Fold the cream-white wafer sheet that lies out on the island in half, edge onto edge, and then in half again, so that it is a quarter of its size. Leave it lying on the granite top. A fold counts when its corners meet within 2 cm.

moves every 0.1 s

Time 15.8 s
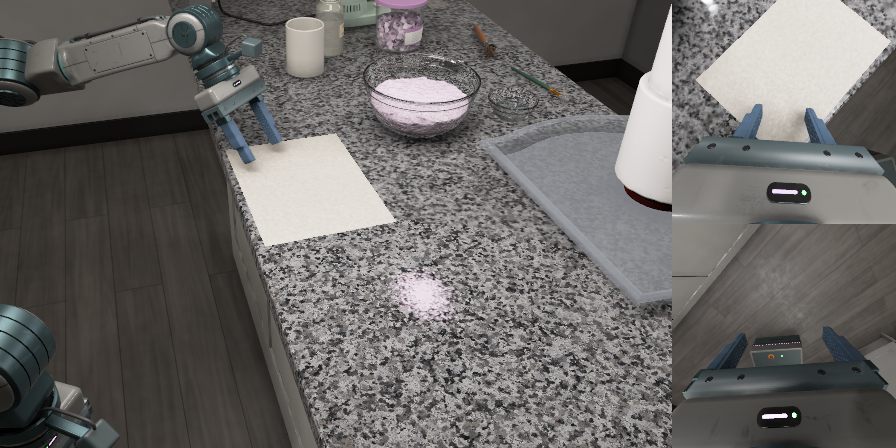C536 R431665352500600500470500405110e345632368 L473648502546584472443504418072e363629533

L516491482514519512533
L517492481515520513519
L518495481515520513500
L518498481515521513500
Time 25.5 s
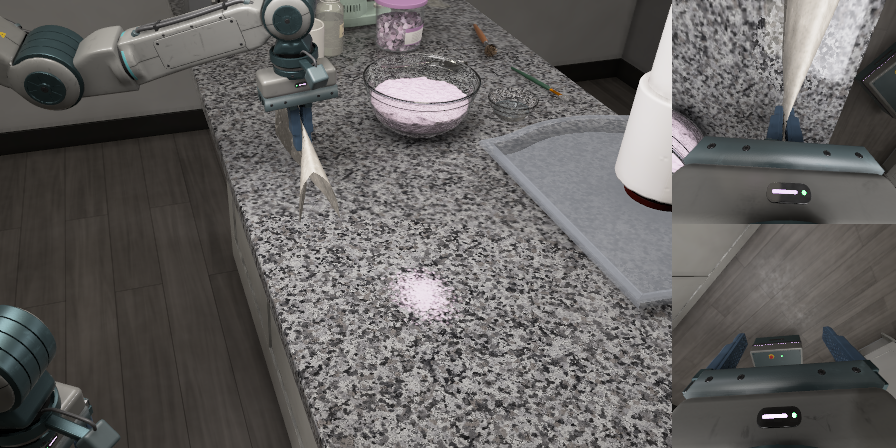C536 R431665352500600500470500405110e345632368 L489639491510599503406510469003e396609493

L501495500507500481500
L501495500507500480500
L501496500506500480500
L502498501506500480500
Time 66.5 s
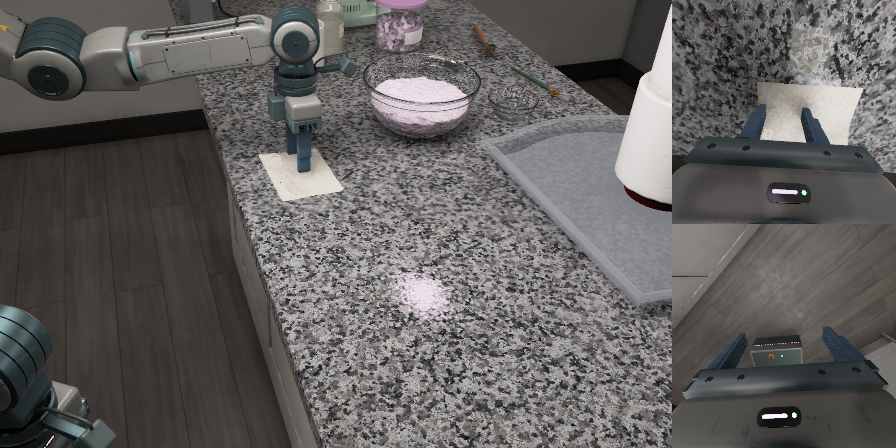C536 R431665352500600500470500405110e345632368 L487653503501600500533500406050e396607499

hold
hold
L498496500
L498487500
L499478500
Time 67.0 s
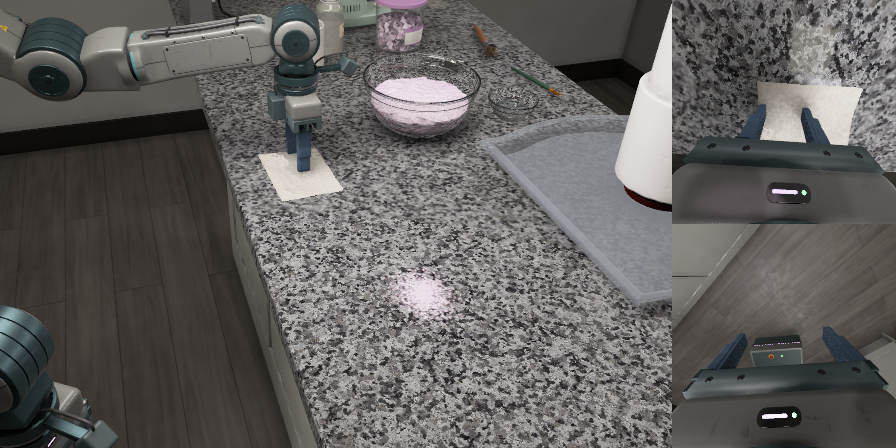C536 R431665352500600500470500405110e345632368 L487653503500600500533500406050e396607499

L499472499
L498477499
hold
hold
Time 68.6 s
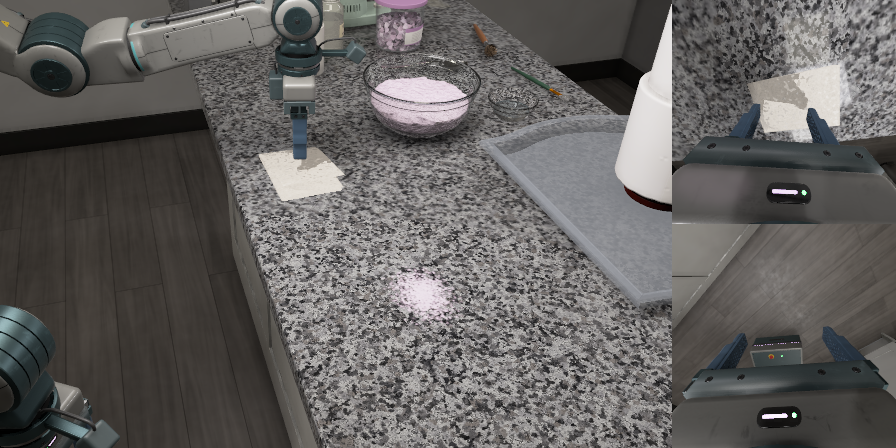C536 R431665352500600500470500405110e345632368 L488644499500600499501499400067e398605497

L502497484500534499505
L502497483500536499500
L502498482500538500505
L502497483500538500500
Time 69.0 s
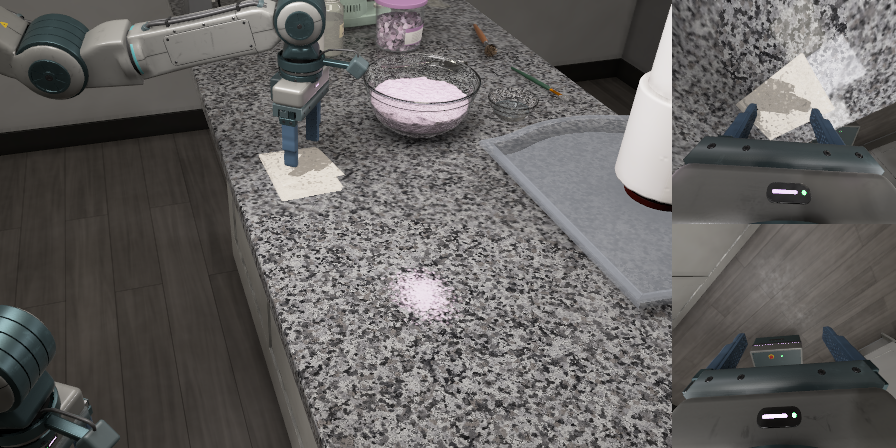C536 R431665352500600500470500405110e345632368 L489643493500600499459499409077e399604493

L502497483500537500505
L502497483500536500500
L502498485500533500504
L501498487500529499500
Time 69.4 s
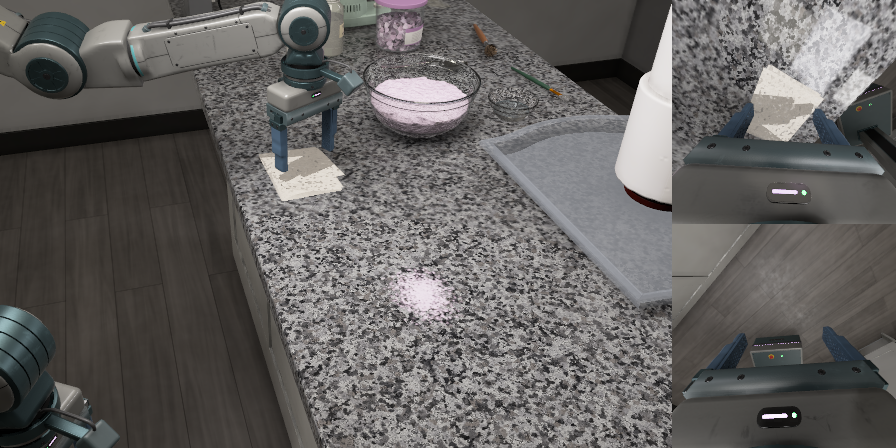C536 R431665352500600500470500405110e345632368 L490643488499600499424499435086e400601489

L500498488500525499500
L500499489500522499500
L500500491500519500500
L500500493500515500500
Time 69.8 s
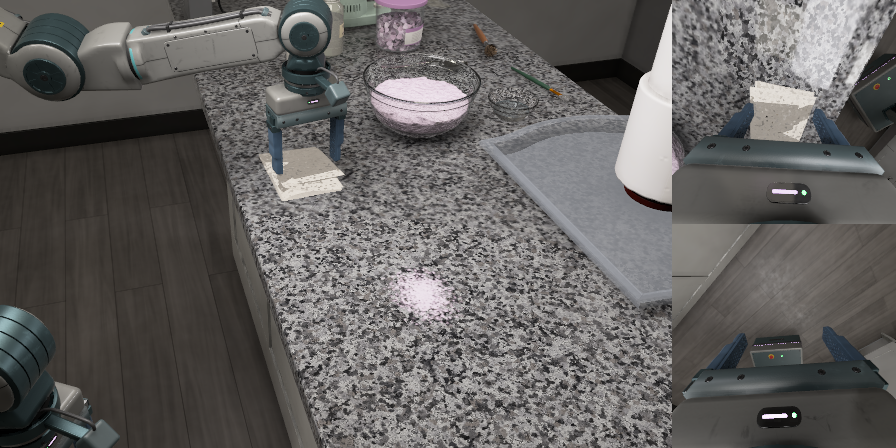C536 R431665352500600500470500405110e345633368 L491643484500600499409499459086e401601487

L499499495500510500500
hold
hold
hold
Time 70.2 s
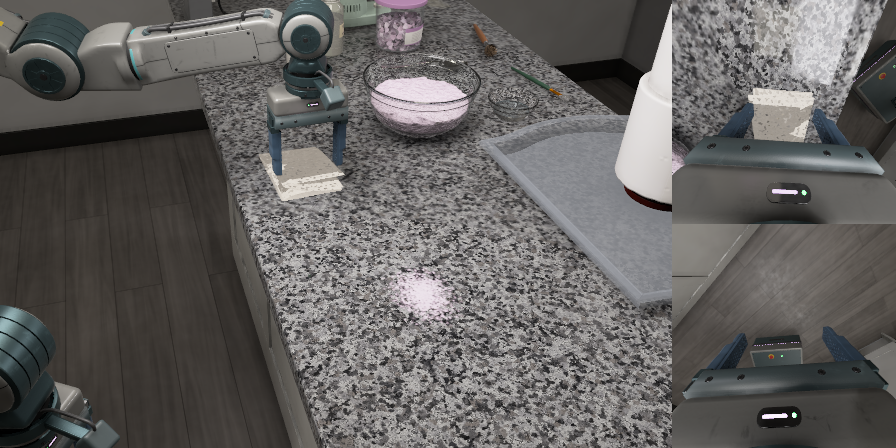C536 R431665352500600500470500405110e345633368 L491644483500600499406499467086e401601486

L499499499500500500524
L500500499
L500501499
L499501500
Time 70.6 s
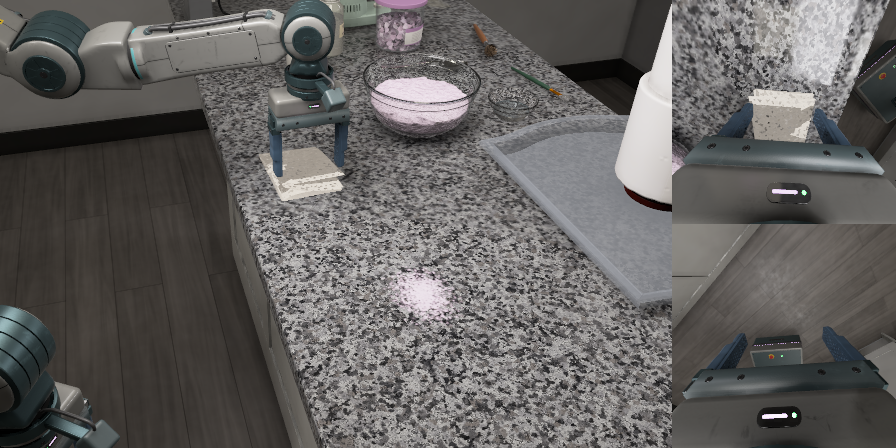C536 R431665352500600500470500405110e345632368 L492644483499600499406499467099e401600486

L499503500
L498504500
L498508500
L498511499
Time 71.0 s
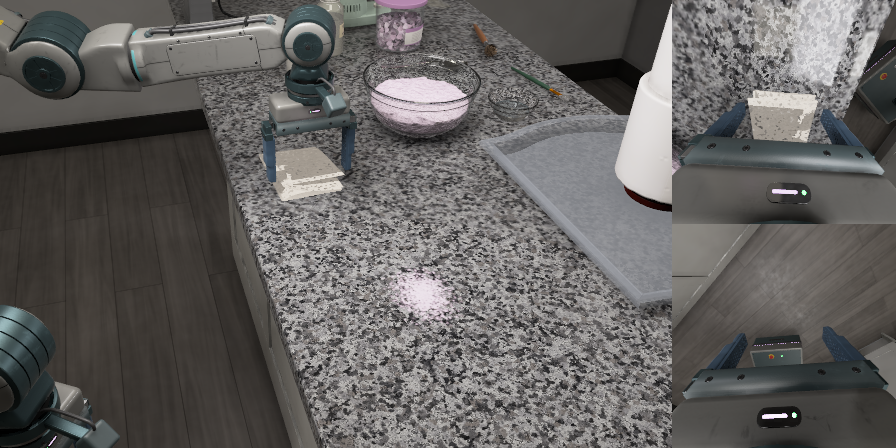C536 R431665352500600500470500405110e345632368 L492647483499600499406499467110e401600486

L498515499
L498516499
L498514499
L498510499
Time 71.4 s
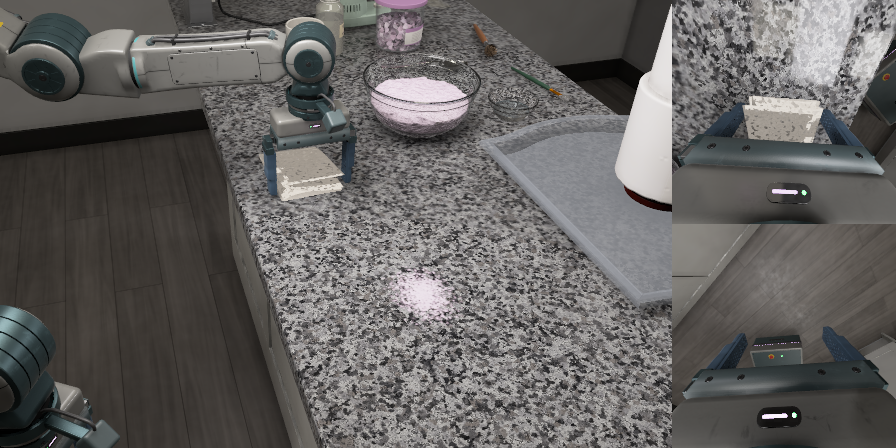C536 R431665352500600500470500405110e345632368 L492653483499600499406499467110e401601485

hold
hold
hold
hold
L497499500500500500494
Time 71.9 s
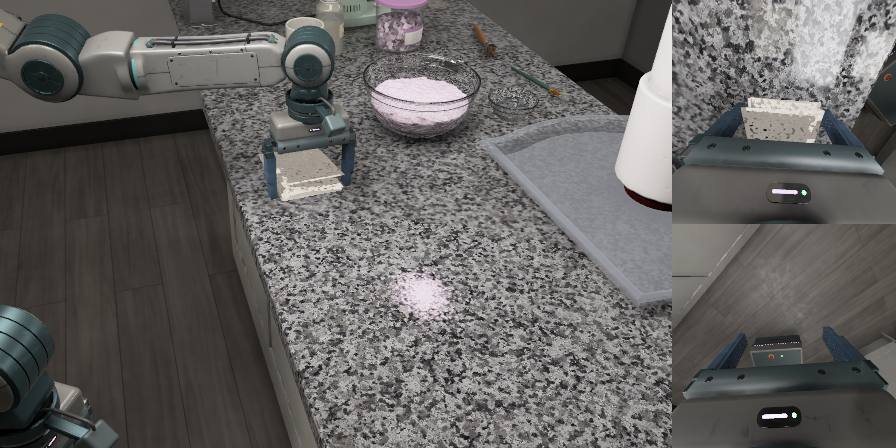C536 R431665352500600500470500405110e345632368 L492654483500600500406500467110e401601485

L497499501500500500490
hold
L497499502500500500486
hold
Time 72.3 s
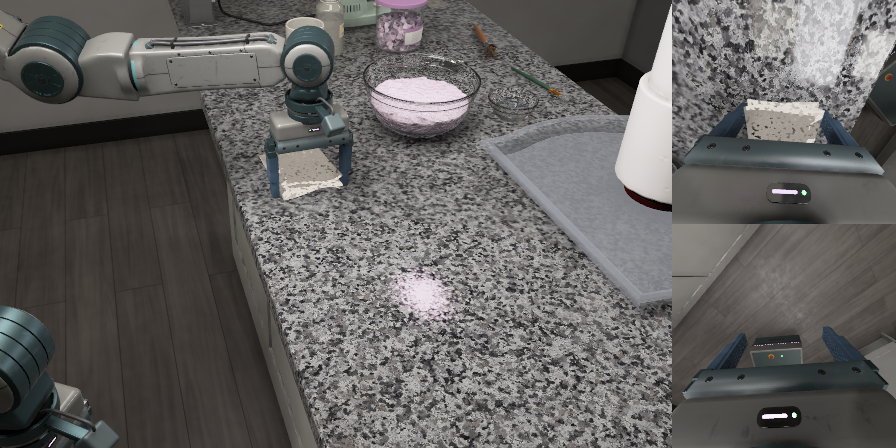C536 R431665352500600500470500405110e345632368 L492654483500600500406500467096e401602486

L497499502500500500495
hold
L497499503500500501495
hold
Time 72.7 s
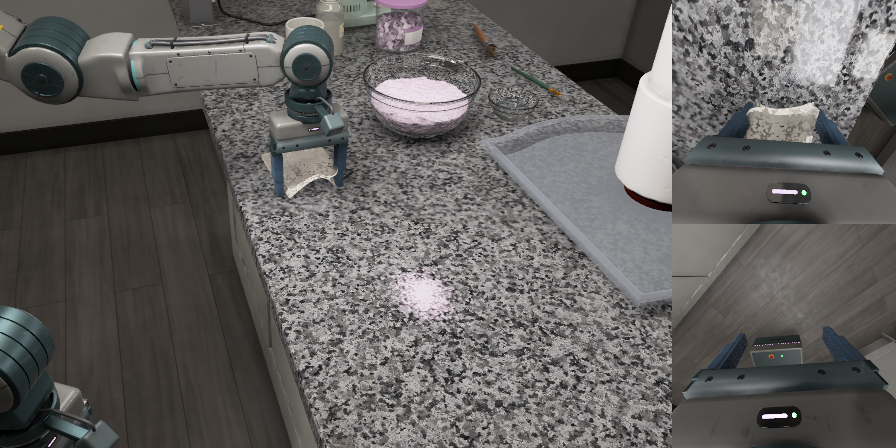C536 R431665352500600500470500405110e345632368 L492654483500600499405500467086e401602486

L497499503
L497499502
hold
hold
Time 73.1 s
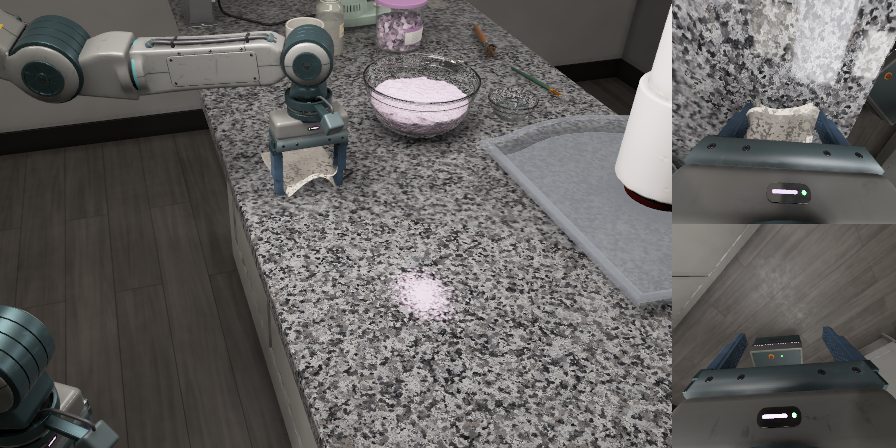C536 R431665352500600500470500404110e345632368 L492654484500600499405499468086e401602486

hold
L497499501501499500512
hold
L497498500
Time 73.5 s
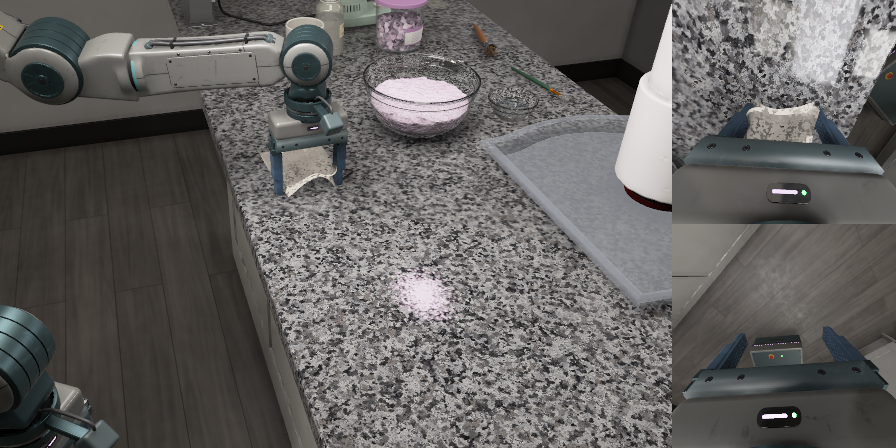C536 R431665352500600500470500404110e345632368 L491654484500600500406500467086e400602486

L498498500
hold
hold
L498498499500500500512
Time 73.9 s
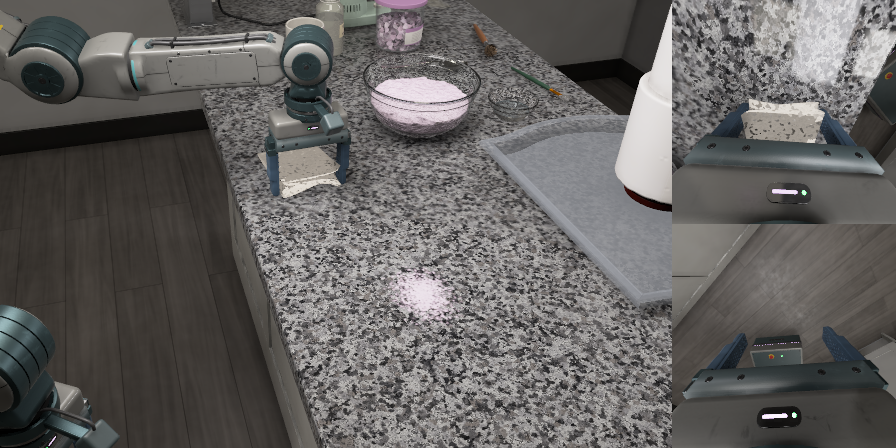C536 R431665352500600500470500404110e345632368 L491654485500600500406500467108e400602486

L498497499
L498496499
hold
L498495499
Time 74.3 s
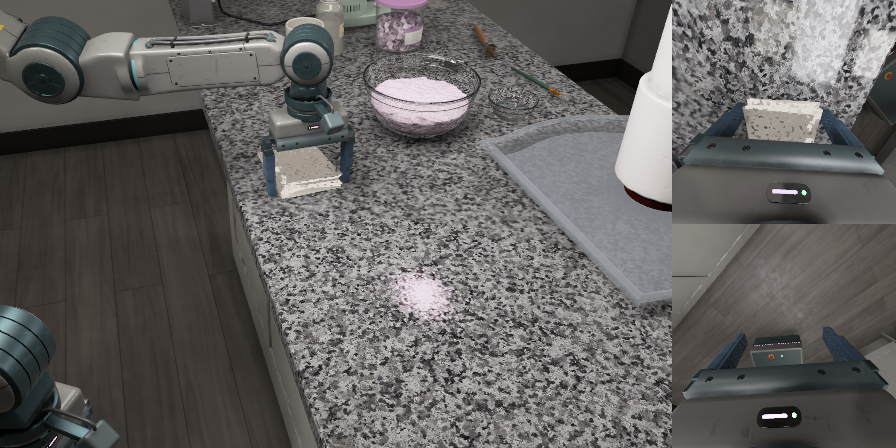C536 R431665352500600500470500405110e345632368 L491653484500600500406500467110e400602486

hold
hold
hold
hold
L498491500
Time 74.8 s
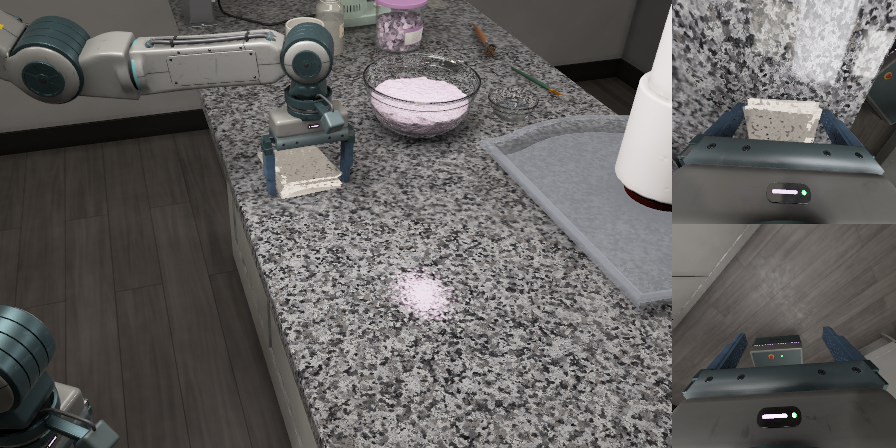C536 R431665352500600500470500405110e345633368 L491653484500600500406500467110e400602486

L498484499500500500492
L499479499
L498479499500500500478
L498483499
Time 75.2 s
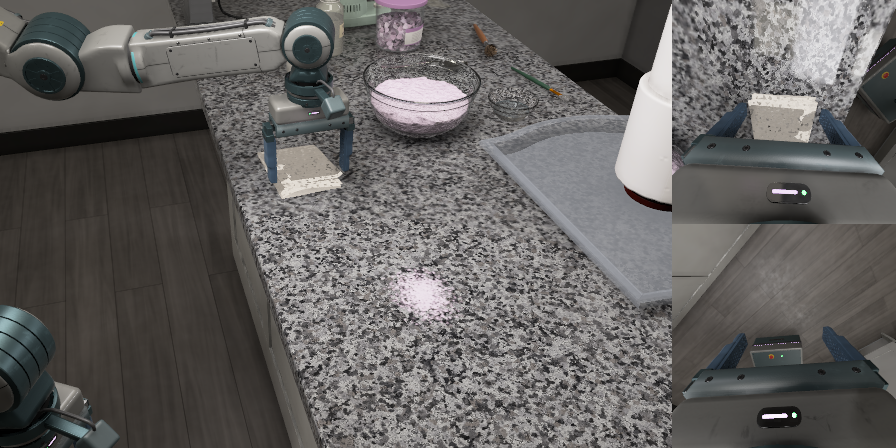C536 R431665352500600500470500405110e345632368 L492647484499600500406499467095e401601486

L498488499
L498495499
L498500500
L498504500
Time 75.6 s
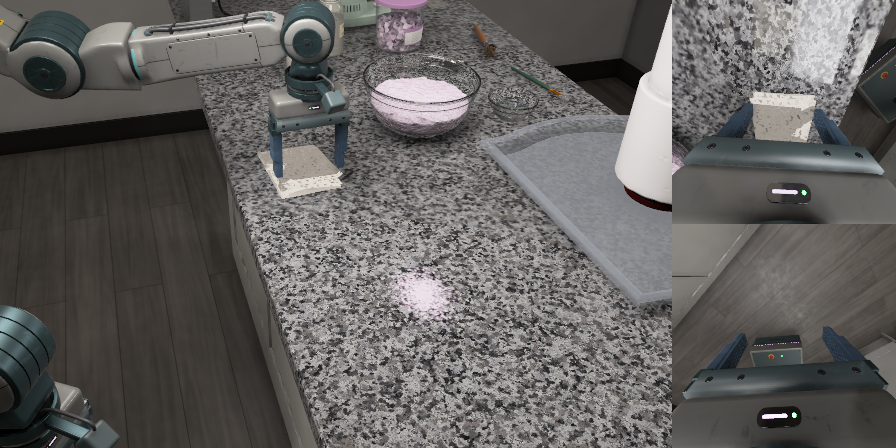C536 R431665352500600500470500405110e345633368 L492646484499600500406499467088e401600486

L498506500
L498509499
L498512499
L498514499
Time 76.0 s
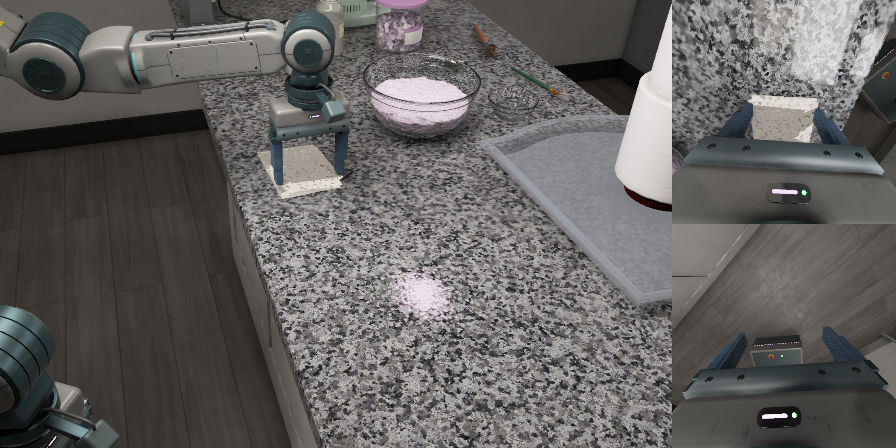C536 R431665352500600500470500405110e345632368 L492650484499600500406499467088e401600486

L497514499
L498511499
L498507499
hold
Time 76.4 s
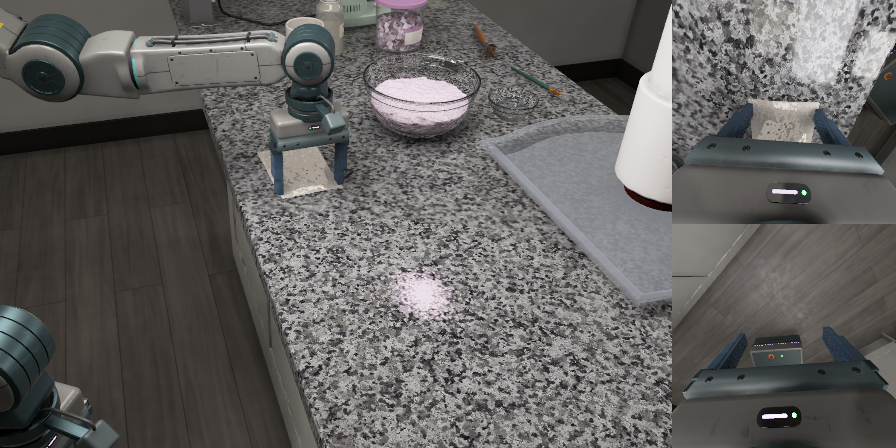C536 R431665352500600500470500405110e345632368 L492653484500600500406500467088e401601486

L497501499
hold
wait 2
L498501500500500500497
L497501501500500500493
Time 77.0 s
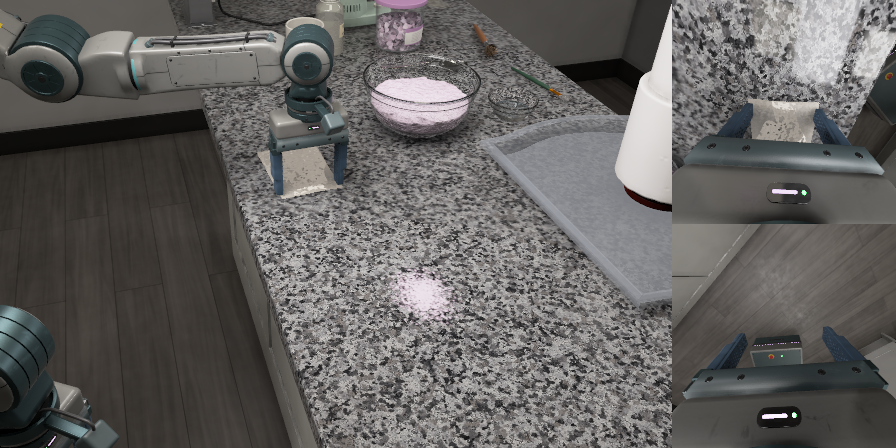C536 R431665352500600500470500405110e345632368 L492653484500600500406500467088e401601486

hold
L497501502500500500490
hold
hold
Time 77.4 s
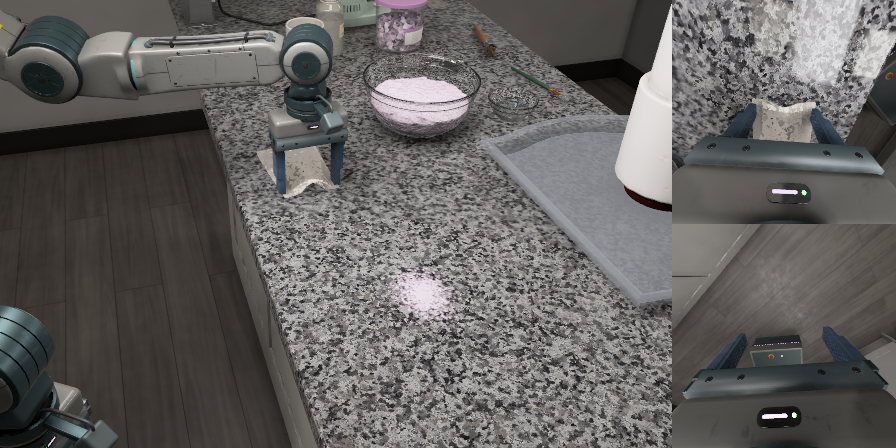C536 R431665352500600500470500405110e345632368 L491653485500600500406500467078e400602486

hold
L497500502500500500494
L497499502500500500490
L497498502
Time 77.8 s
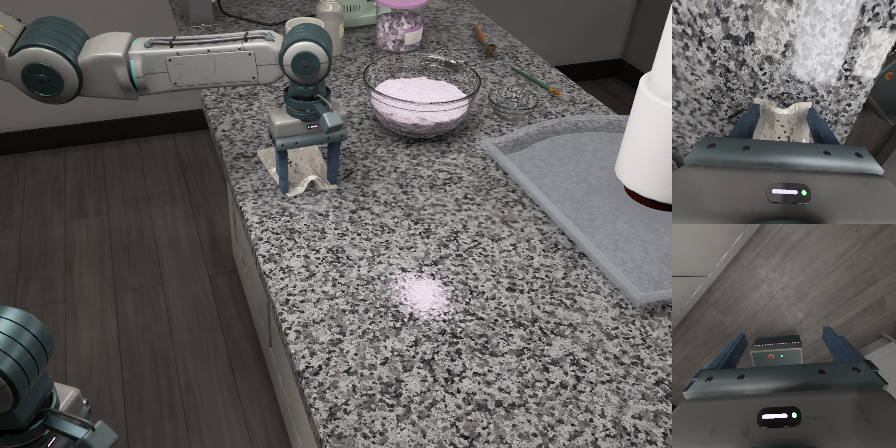C536 R431665352500600500470500405110e345632368 L491653485500600500406500467068e400602487

L498497502500500500490
L497496502500500500490
L497496502500500500493
hold
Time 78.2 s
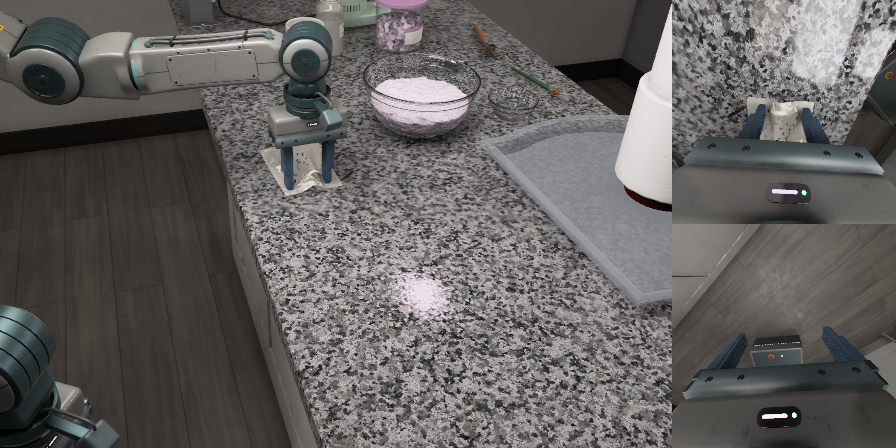C536 R431665352500600500470500404110e345632368 L491653486500600500406500467051e400603487

L498497501500500500492
L498497501
L498497501
hold
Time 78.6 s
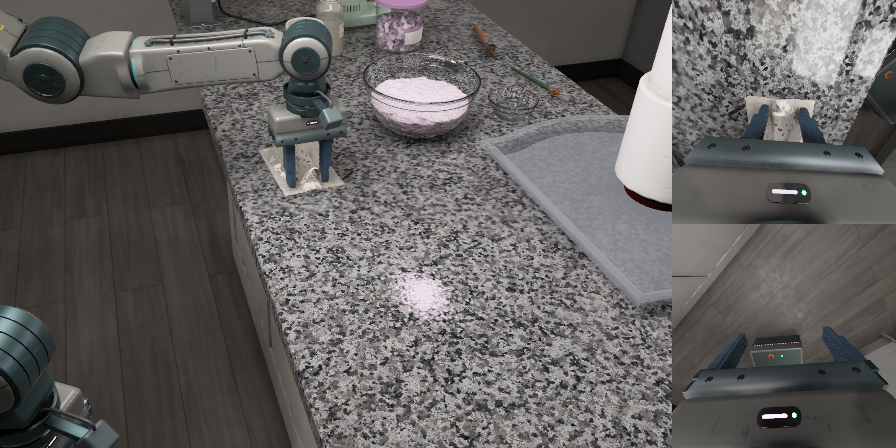C536 R431665352500600500470500405110e345632368 L491653486500600500406500467043e400603488

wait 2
L497498499500500500517
L498497499
hold
L498497500
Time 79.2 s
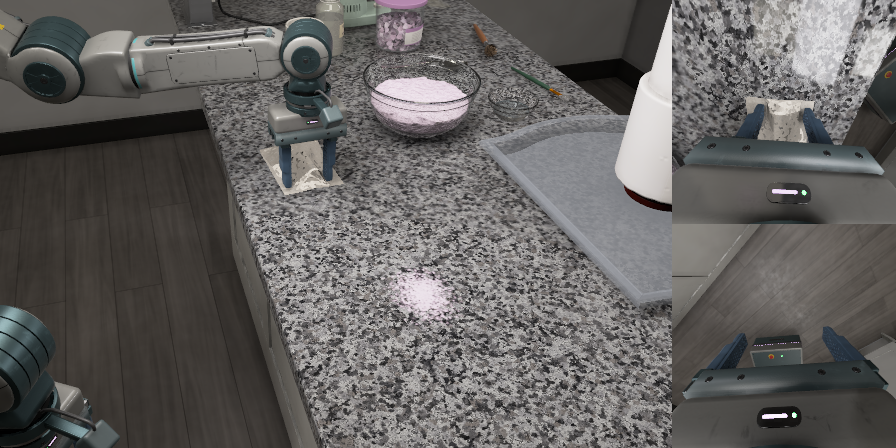C536 R431665352500600500470500405110e345633368 L491652486500600500406500467060e400603488

hold
hold
L498498499500500500517
L498497499
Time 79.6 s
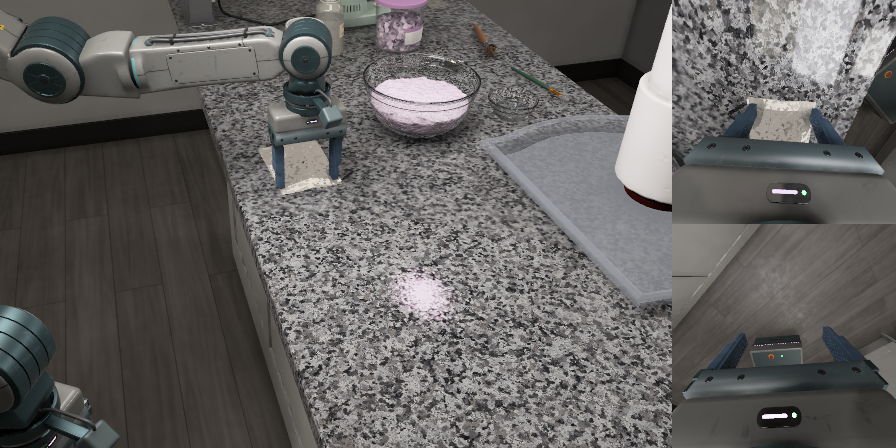C536 R431665352500600500470500405110e345632368 L491652487499600500406499467077e400603488

L498495499500500500511
L498494499
L498492500
L498489500
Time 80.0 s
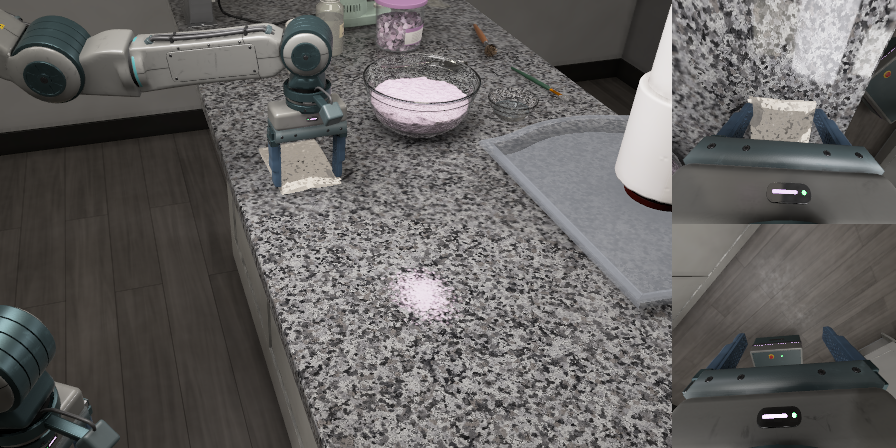C536 R431665352500600500470500405110e345632368 L491651487499600500406499467088e400602488

L498484500
L498478499
L498477499
L498479499
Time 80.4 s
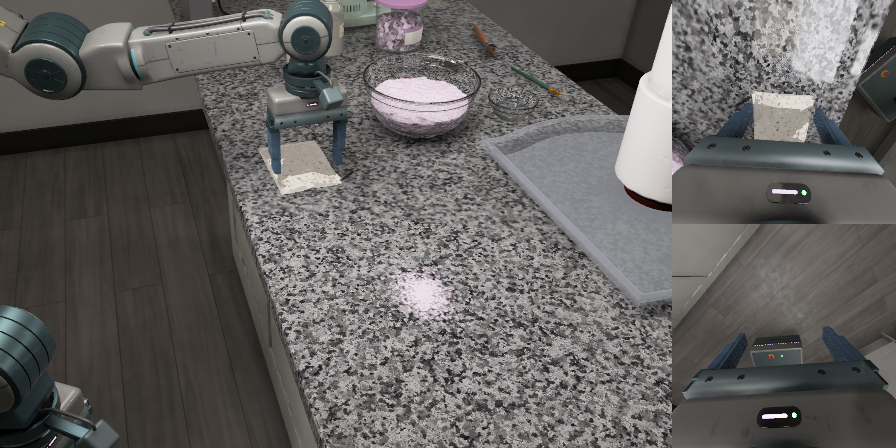C536 R431665352500600500470500405110e345632368 L491644487499600500406499467088e401601488

L498485499
hold
hold
hold
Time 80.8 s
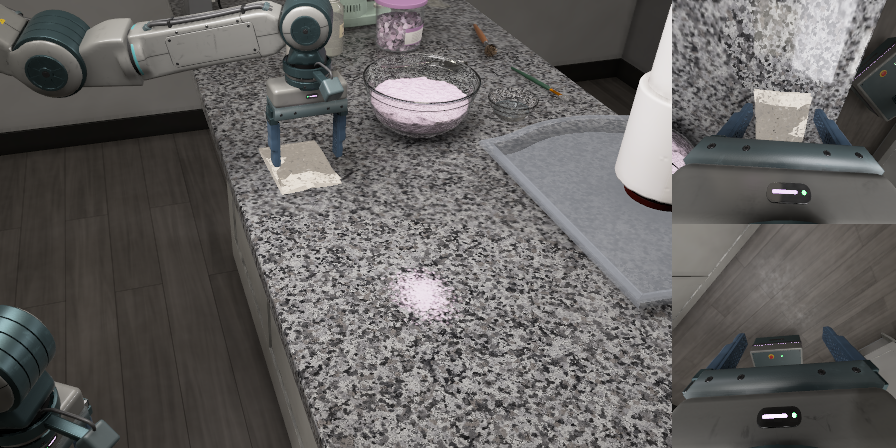C536 R431665352500600500470500405110e345632368 L491642486499600500406499467088e401600488

L493494498501500496505
L486490497503500493511
L476484495505500488500
L469480494506500484516
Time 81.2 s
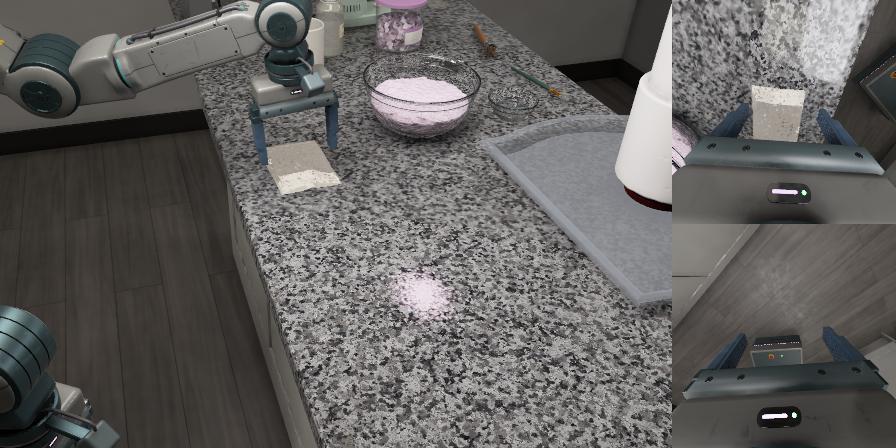C536 R431665352500600500470500405110e345633368 L486639486509600504406510467104e396610490

L463477493506500481500
L461475492507500481506
L466478493506500484500
L474483494505500487500
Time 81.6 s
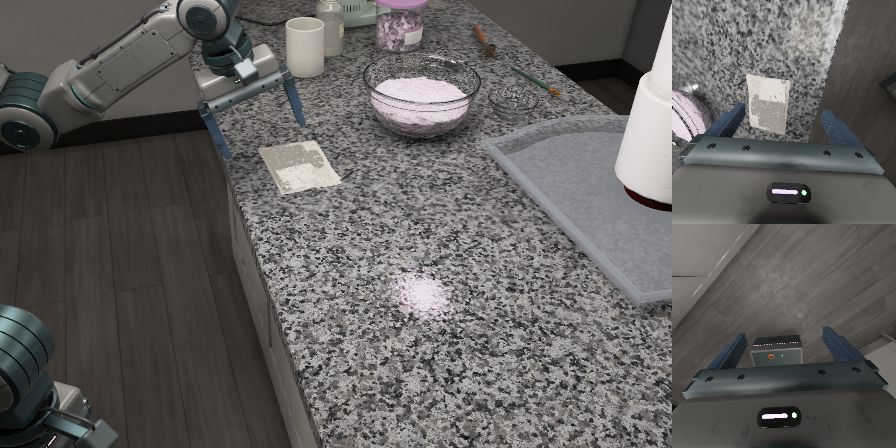C536 R431665352500600500470500405110e345632368 L474631483531595511411532469110e384627494

L485490496
L493495498
hold
L498498500
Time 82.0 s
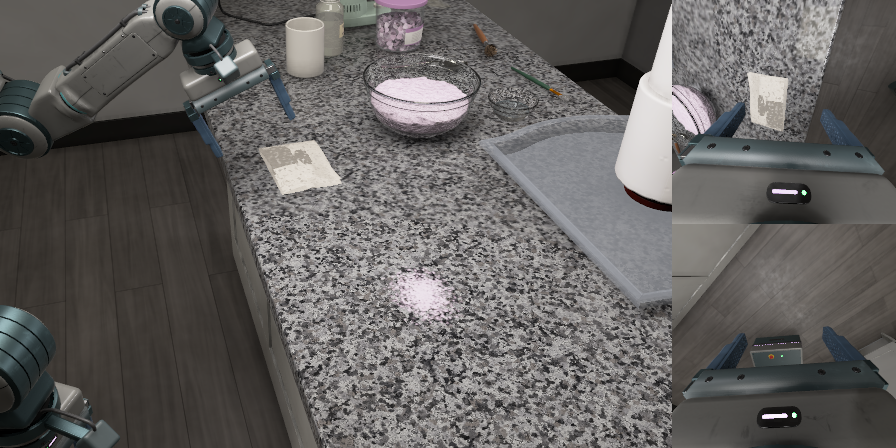C536 R431665352500600500470500405110e345632368 L472630483535593512412537469110e381631495

hold
hold
hold
L499498499
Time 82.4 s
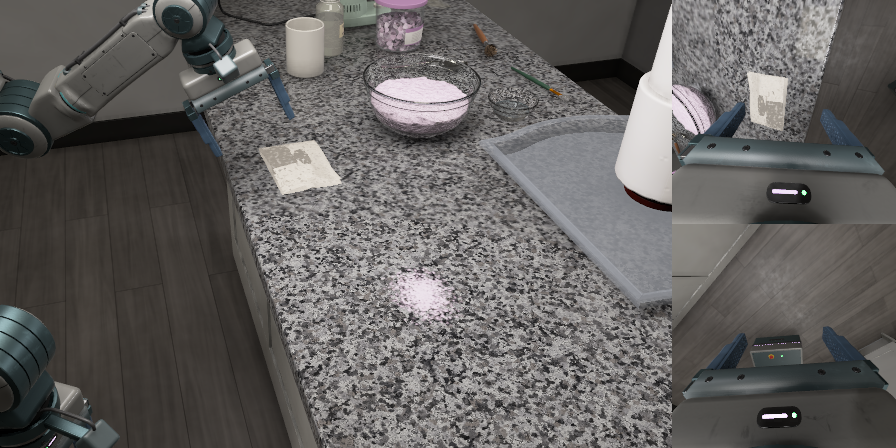C536 R431665352500600500470500404110e345632368 L471630483535593512412537469110e381631495

hold
hold
hold
hold
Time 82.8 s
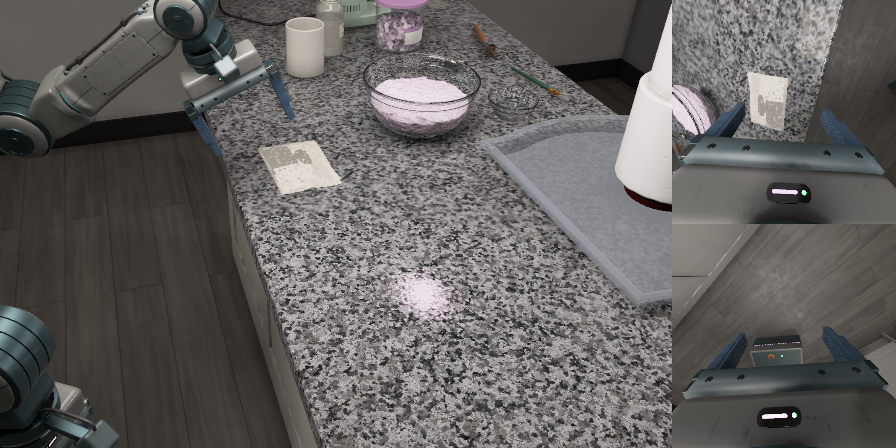C536 R431665352500600500470500405110e345632368 L472630483535593512412537469110e381630495

done
